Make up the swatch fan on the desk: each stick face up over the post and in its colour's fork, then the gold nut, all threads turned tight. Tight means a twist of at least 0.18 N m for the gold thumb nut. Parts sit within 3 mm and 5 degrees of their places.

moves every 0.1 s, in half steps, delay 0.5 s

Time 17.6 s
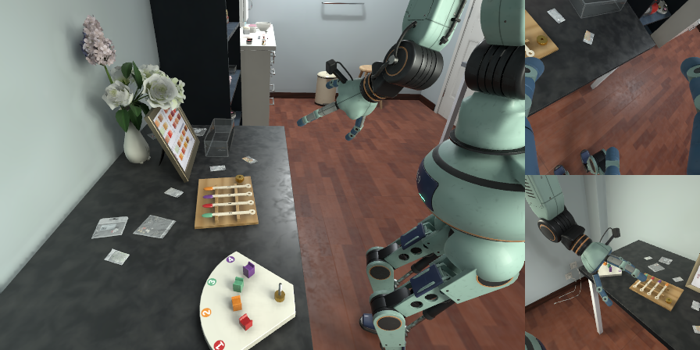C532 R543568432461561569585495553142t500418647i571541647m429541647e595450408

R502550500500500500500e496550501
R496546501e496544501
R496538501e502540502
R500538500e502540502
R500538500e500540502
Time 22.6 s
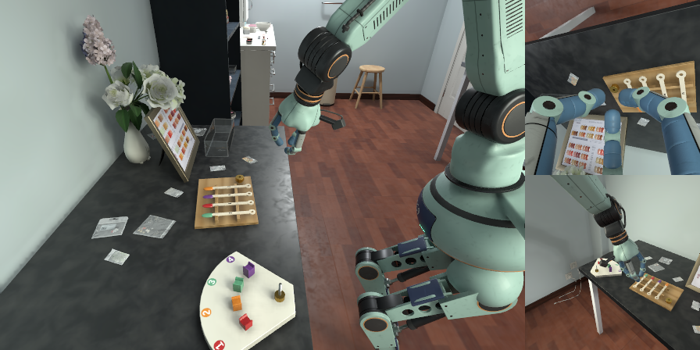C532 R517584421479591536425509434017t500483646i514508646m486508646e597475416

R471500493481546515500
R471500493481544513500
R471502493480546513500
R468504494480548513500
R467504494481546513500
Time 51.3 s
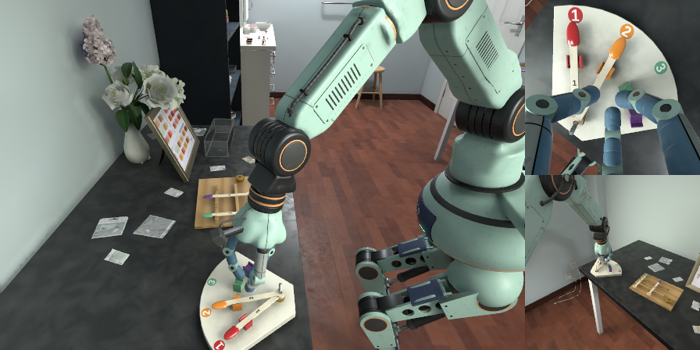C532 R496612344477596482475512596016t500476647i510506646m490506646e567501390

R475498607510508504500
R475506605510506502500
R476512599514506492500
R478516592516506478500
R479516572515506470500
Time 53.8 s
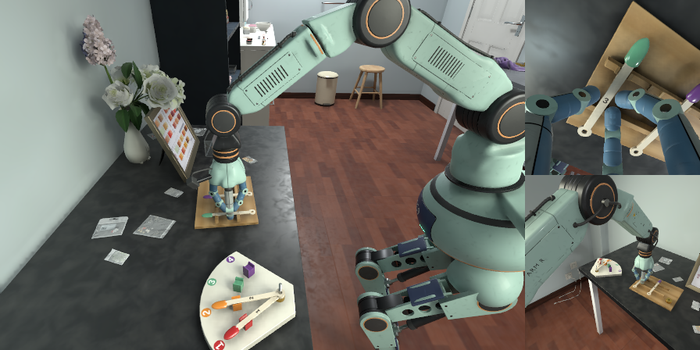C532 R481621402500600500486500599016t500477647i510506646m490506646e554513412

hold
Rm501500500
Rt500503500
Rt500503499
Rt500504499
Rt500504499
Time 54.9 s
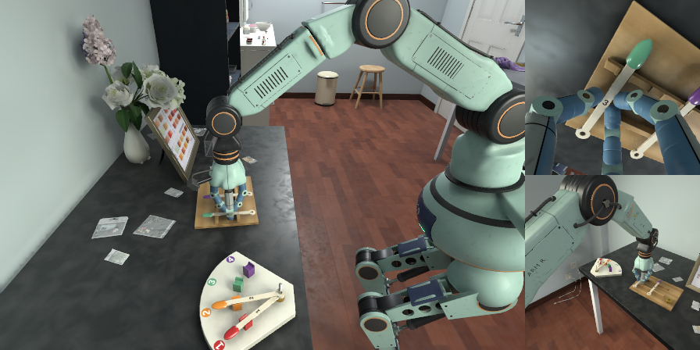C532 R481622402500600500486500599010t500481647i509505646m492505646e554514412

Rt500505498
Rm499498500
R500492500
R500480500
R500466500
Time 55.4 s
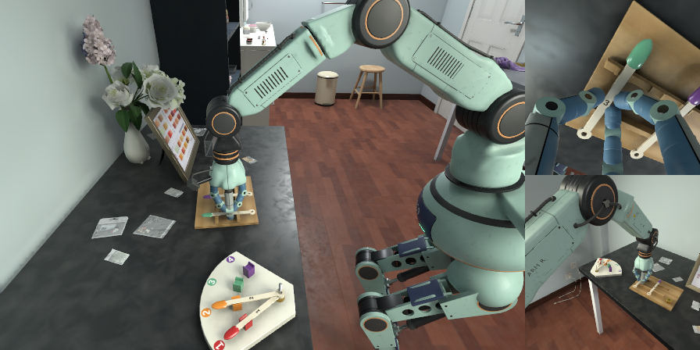C532 R481622402500600500486500599009t500482648i509505647m492505646e554514412

R500462500
R500474500
hold
hold
hold
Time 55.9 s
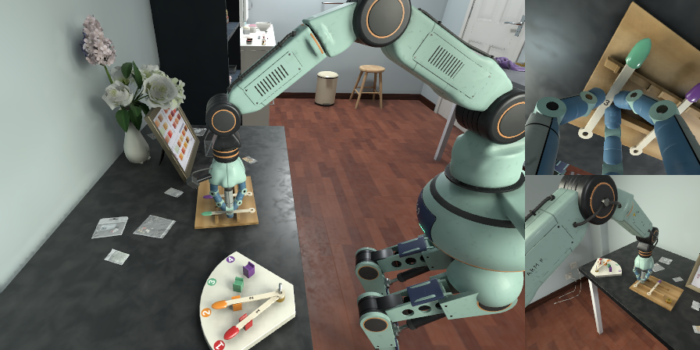C532 R481620402500600500486500599009t500483648i509505647m492505646e554512412

R500494498499502508500
R503486496497504518500
R506480491496504526500
R509476485492504531500
R511474473490506533500
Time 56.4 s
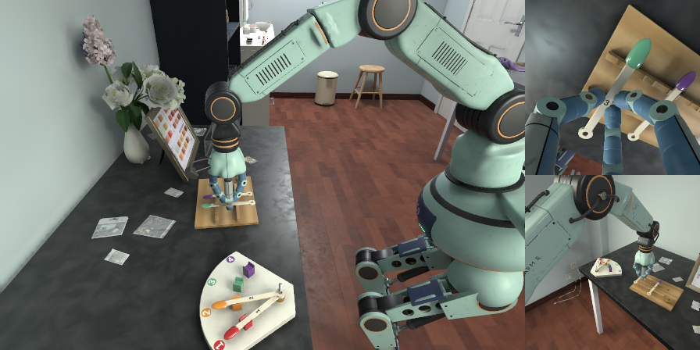C532 R481615402500600500486500599009t500483648i509505647m492505646e556510412

R515472460486510532500
R521474439483512526500
R526474419481514517500
R529480404481514507500
R528488399482514497500
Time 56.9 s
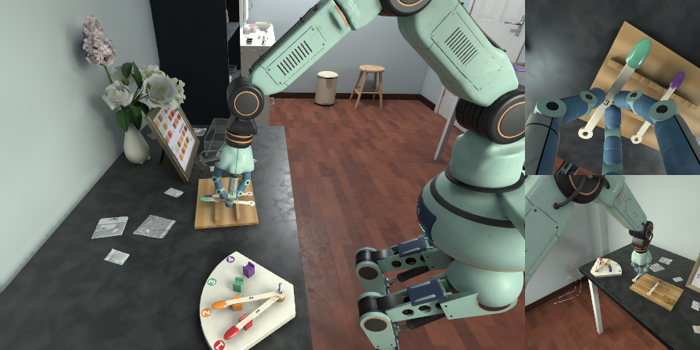C532 R482610400479598496489502599009t500483648i509505647m492505646e563500413

R528496397483514491500
R528504399484514489500
R527510401491514484500
R524514411498512477500
R517518428507510471500
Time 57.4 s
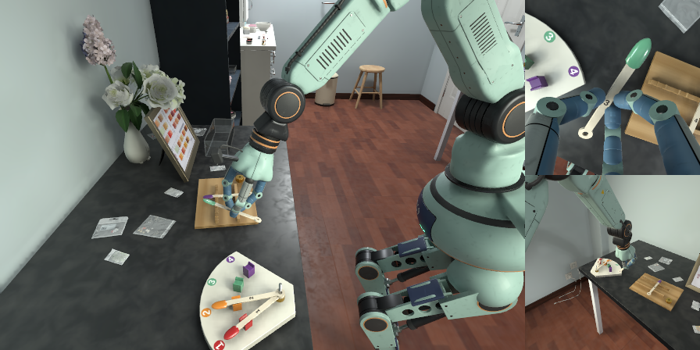C532 R488603379463591485500517599009t500483648i509505647m492505646e574490409

R509518451514508468500
R506518468517508471500
R504518478519506473500
R500516488516504478500
R499514494511502486500
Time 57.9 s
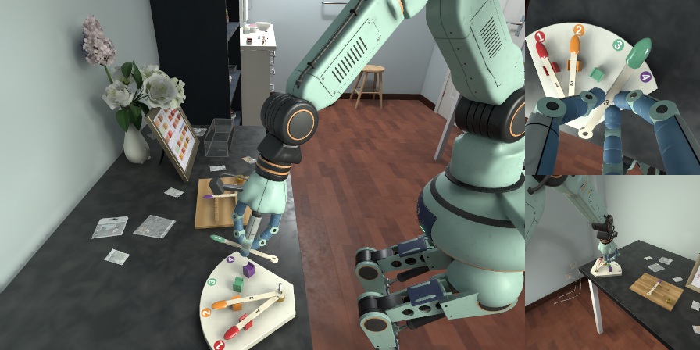C532 R496606353475595482516522596009t500483648i509505647m492505646e573493399

R500508498505500493500
hold
hold
hold
R499506496
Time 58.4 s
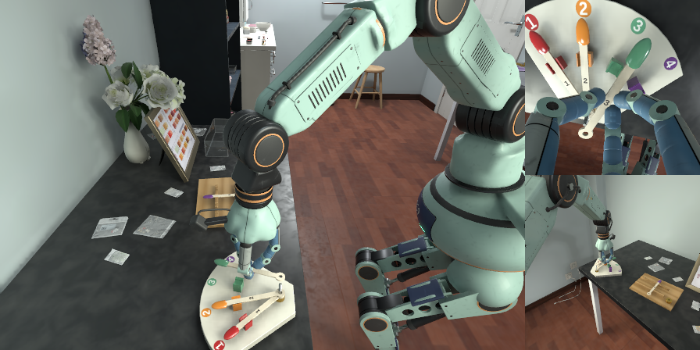C532 R498610347499600498525502597009t500483648i509505647m492505646e564506388

R499512494
R501512496
R500510498
R500508500
R500506500
hold
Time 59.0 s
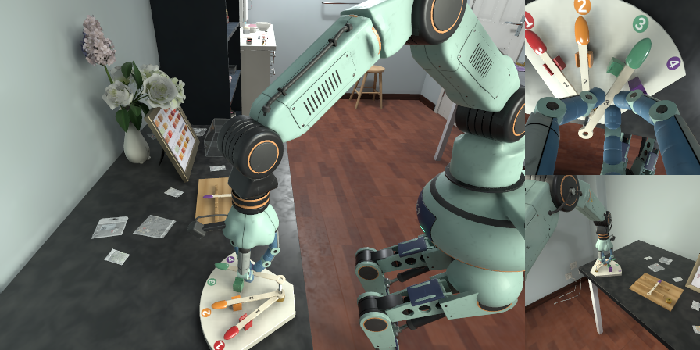C532 R498612346500600500525500597009t500483648i509505647m492505646e563508386

R500502500
hold
hold
R500512500
R500522500500498500500
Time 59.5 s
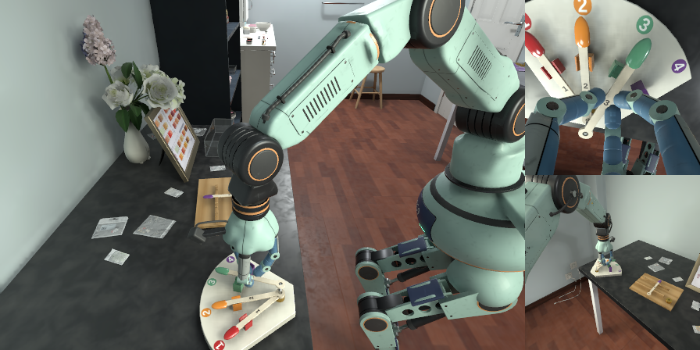C532 R498614346500600500525500597009t500483648i509505647m492505646e562510386

R500524500
R500520500
hold
R500504498
hold
R500500500
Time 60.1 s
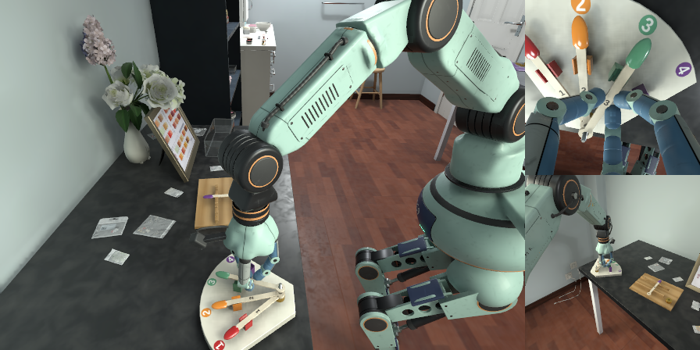C532 R498617346500600500524500597009t500483648i509505647m492505646e561511385

Rt500498500i500499500m498501500
Ri501500500
Ri501500500
Rt500498500
Ri499500500
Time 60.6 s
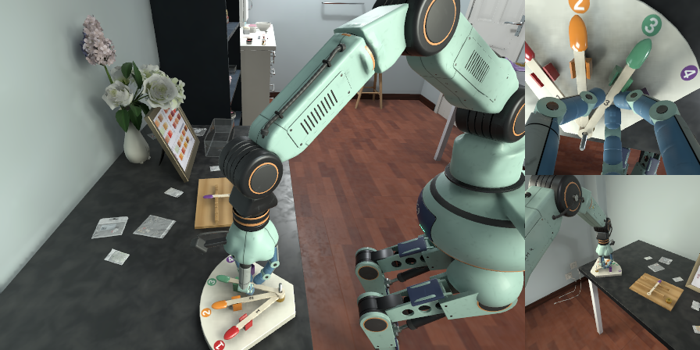C532 R498619346500600500524500597009t500483648i509505647m492505646e561512385

Rt500498500
Rt500498499
Ri501500500
Rt500498500
Rt500499500
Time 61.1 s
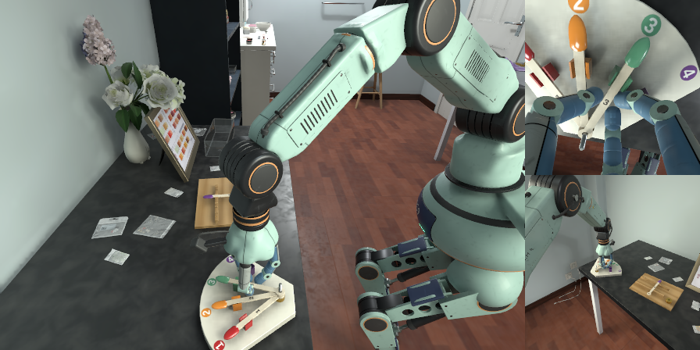C532 R498619346500600500524500597012t500480648i509505647m490506646e561512385

Rt500499500
Rt500498500
hold
Rt500498500
hold
R502500502
R502498502t500499500
R502494502
R502484500497500504500t500501500
R500476502492500509500i501501500
R501474508487498516500t500501500
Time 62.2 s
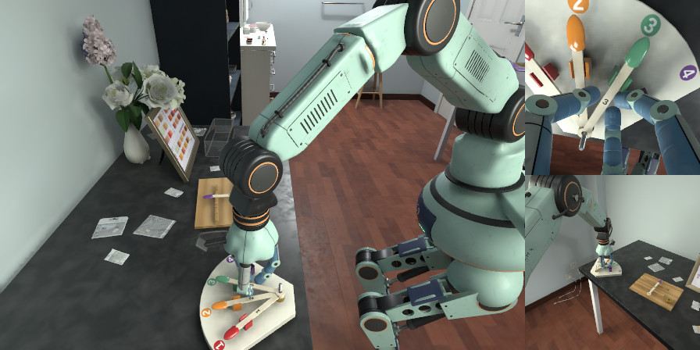C532 R498619346500600500524500597014t500477647i509505647m490506646e561512385

R499478516482494523500
R497480526481494529500
R495480540482494531500
R490478557486492532500
R485480576491490531500
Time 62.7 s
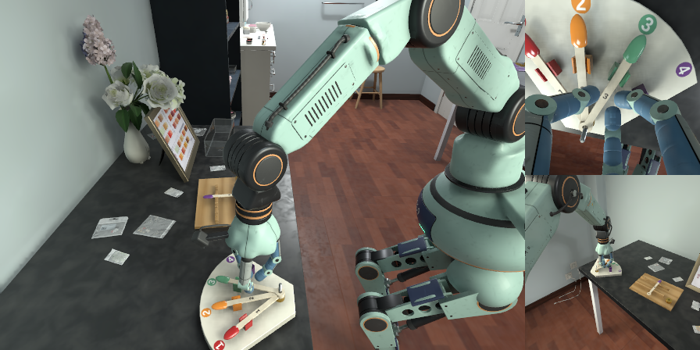C532 R498616346497600497524503597015t500476647i509505647m490506646e562509387

R480482590500490524500
R477486597509490518500
R474490603514490511500
R473494605517492507500
R474498603517492507500
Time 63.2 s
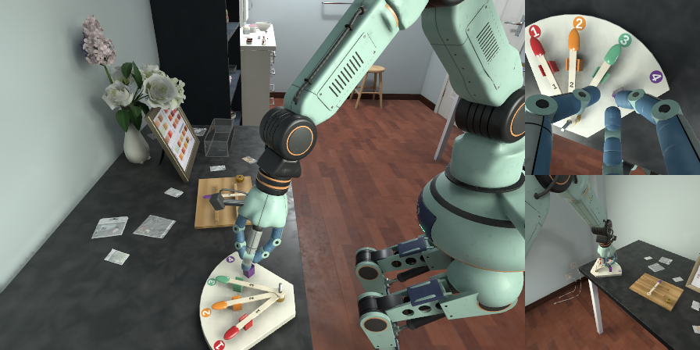C532 R496610355472594481514524596015t500477647i510506647m490506646e571495398

R476502603517492505500
R475506605518492501500
R474508603519490497500
R475512595519490487500
R477514583516492476500
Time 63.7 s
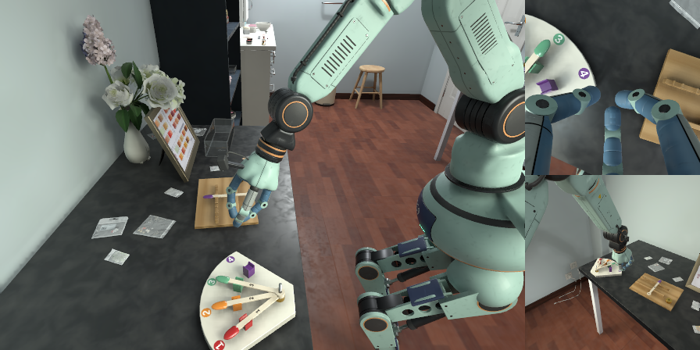C532 R489607381459590484502519598015t500477647i510506647m490506646e573490409

R481516564511494470500
R484516546508494467500
R488516532506494467500
R492516521504496466500
R494516511501498474500
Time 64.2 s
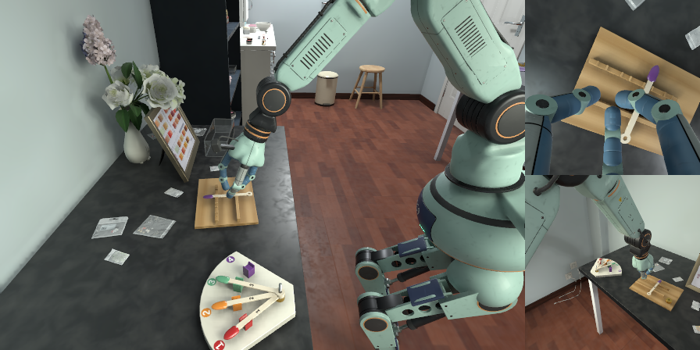C532 R482609409462592494492503600015t500477647i510506647m490506646e570493418

R497514506501500482500
hold
R500502500500500498500
hold
hold
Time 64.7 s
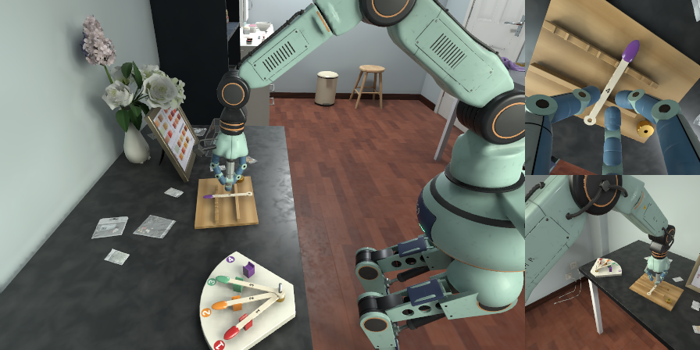C532 R479613421492600500486499599015t500477647i510506647m490506646e558507421

R500512502
R500524502
R502528500
R502524500
R500520500
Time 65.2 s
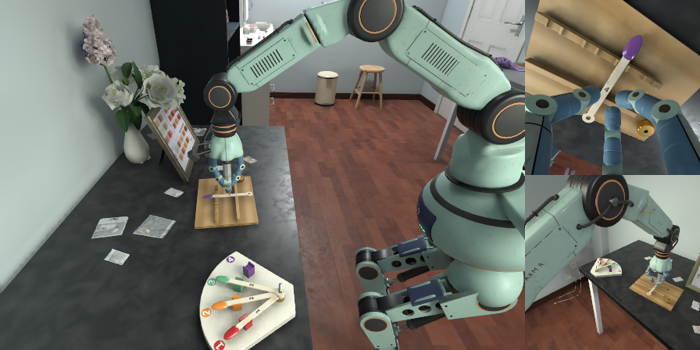C532 R478615422500600500486500599015t500477647i510506647m490506646e555512421

R500516500
R500510500
hold
Rm499499501
Rm498499501
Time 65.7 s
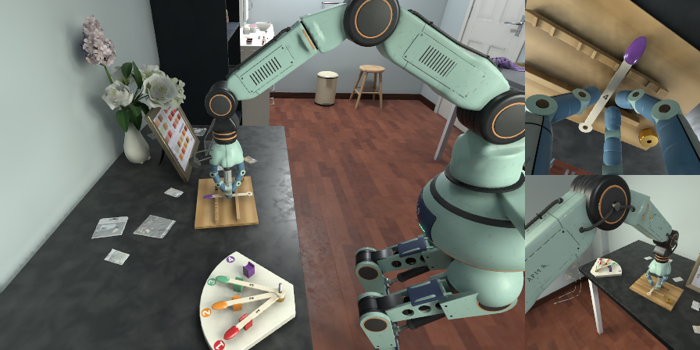C532 R479620422500600500486500599015t500477647i510506647m490506646e553514421

Rt500501501i498499500m501498500
Rm501498500
Rt500501501m501498500
Rt500502500
Rt500503500m500501500
Rt500503500
Rt500503500
Rt500504499
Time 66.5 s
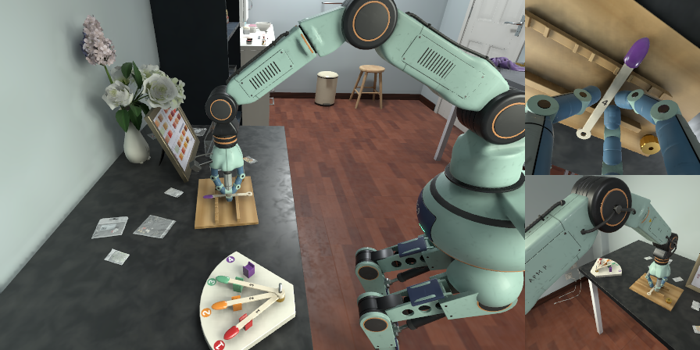C532 R479622422500600500486500599013t500477647i509506647m492504646e553515421

Rt500504499
Rt500505498m499500500
Rt500505498i501499500m498499501
Rt500505498i502499500m498498501
Ri503498500m499497500
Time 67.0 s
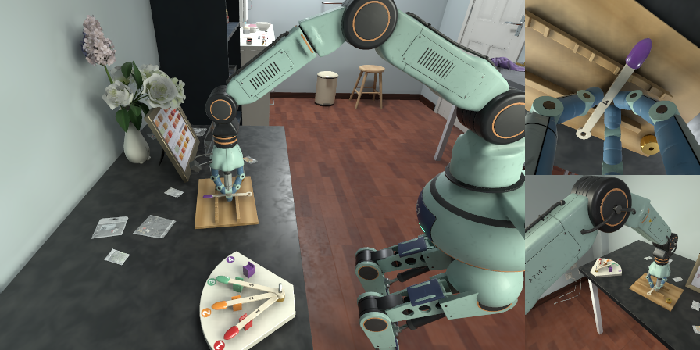C532 R479622422500600500486500599010t500481648i508505647m492505646e553515421

R500498500t500505498
R500490500i501498499m499498500
R500480500
R500468500
R500462500
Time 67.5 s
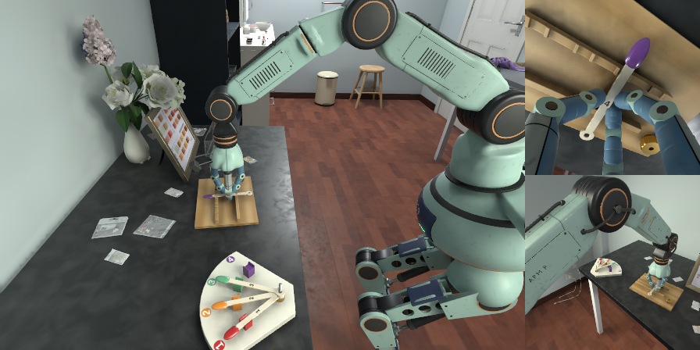C532 R479622422500600500486500599009t500483647i509506647m492506647e553515421

R500474500
hold
hold
hold
R500494498499502508500
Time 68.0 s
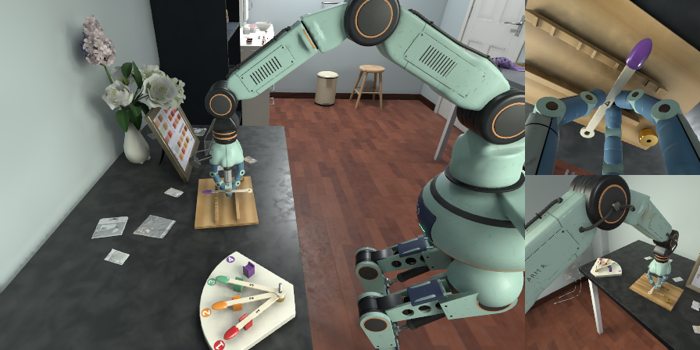C532 R479618422500600500486500599009t500484647i510506647m492506647e554513421

R503486496499504518500
R506478491499508526500
R509476483498510532500
R513476474494512535500
R516476464492514533500
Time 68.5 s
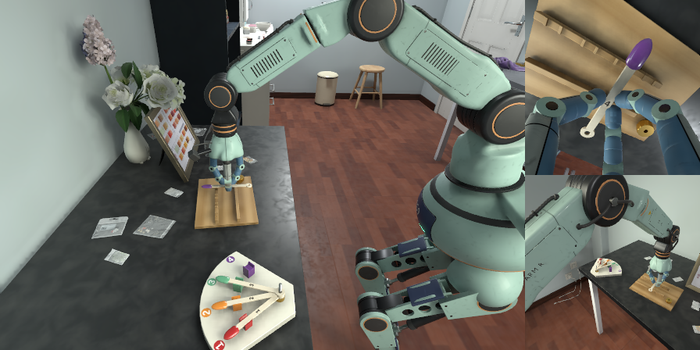C532 R479615422500600500486500599009t500484647i510506647m492506647e555512421

R519478451489518530500
R521480439484522524500
R526480421479524515500
R530484408475526506500
R531488402474526497500
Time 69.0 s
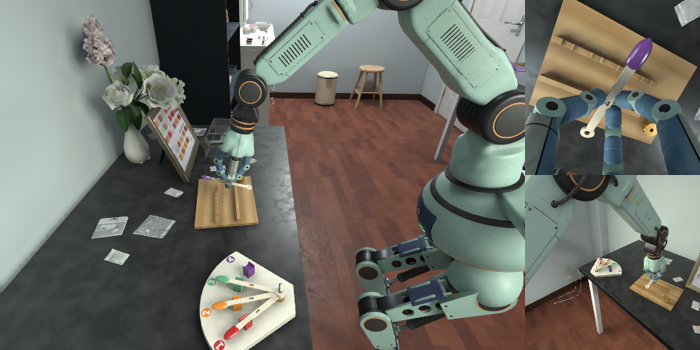C532 R480609418472596498496501600009t500484647i510506647m492506647e565498420

R532492400475526494500
R532498396475526492500
R532502396475526490500
R532506400478526484500
R531508406481526480500
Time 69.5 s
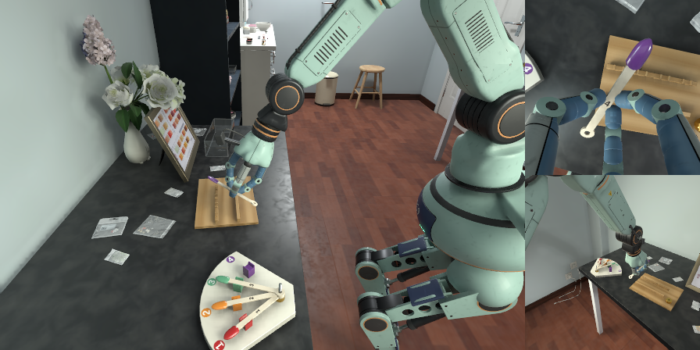C532 R487604397457590490517519597009t500484647i510506647m492506647e575488415

R525512417488522476500
R518514432495520471500
R513516448504516466500
R509516459508514465500
R505516470512512468500
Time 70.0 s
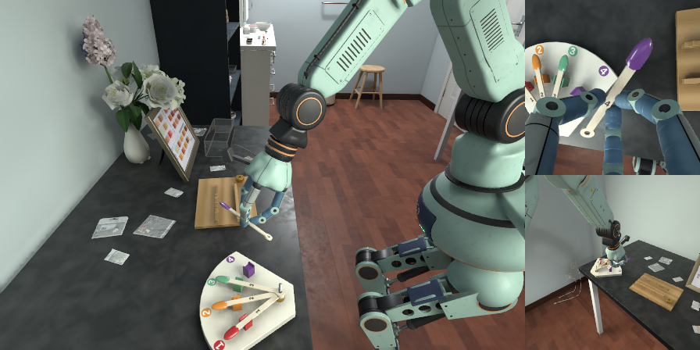C532 R496604370463591481543535583009t500484647i510506647m492506647e577487407

R504516478514510468500
R500516486512506476500
R499514494509502483500
R500508498
hold
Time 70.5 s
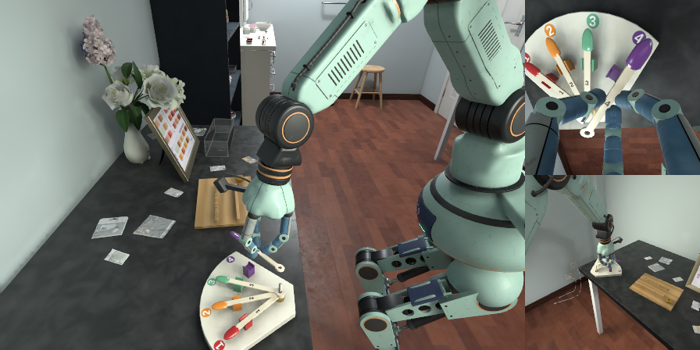C532 R501608354488598487564518574009t500484647i510506647m492506647e571494397

R500500500500500500500
hold
hold
R498506498
R497512495
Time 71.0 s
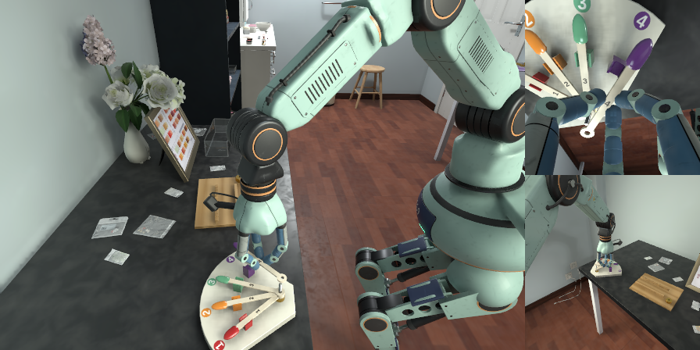C532 R502611352504600495568501573009t500484647i510506647m492506647e564504391

R497514495
R498512498
R500508498
R500506500
hold
hold
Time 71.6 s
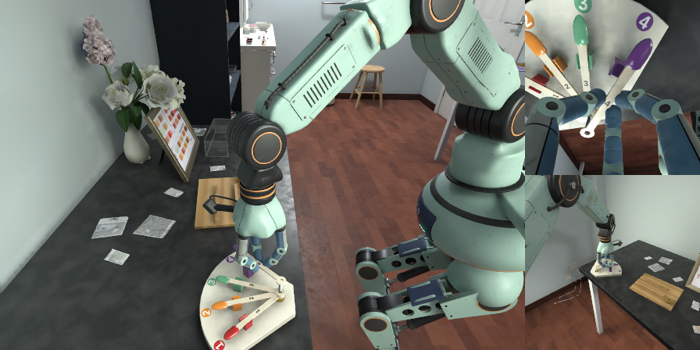C532 R502613351504600495568501573009t500484647i510506647m492506647e564505391

R500500500
hold
R500502500
R500510500
R500518500
R500520500
R500518500
hold
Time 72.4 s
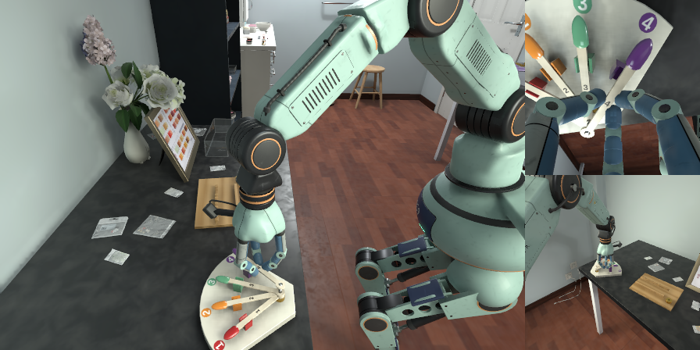C532 R502615351504600495568501573009t500484647i510506647m492506647e563506390

hold
R500500500
hold
hold
Rt500498499i501500500m501500500
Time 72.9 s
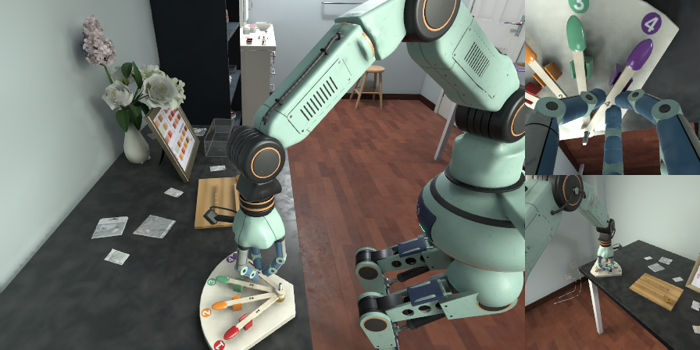C532 R502618351504600495568501573009t500484647i510506646m492506647e562508390

Rm501500500
Ri502499501m500499500
Rt500498500
R500500500500500498500t500497500m499500500
Rt500496501m499500500
Rt500498501i501499500
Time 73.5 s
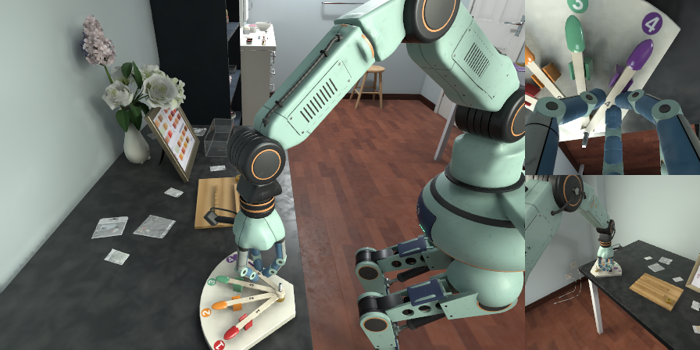C532 R502619351504600495569501573010t500483647i510506646m492506647e562508390

hold
Ri501500500
Rt500499500
Ri501501500
Rt500498500
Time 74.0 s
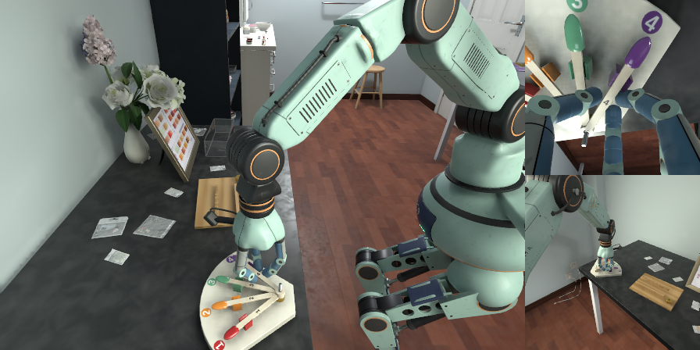C532 R502619351505600496569500573013t500479646i511506647m492506647e561509389

Rt500498500
Ri500500499
Ri499499499
hold
hold
Rt500499501
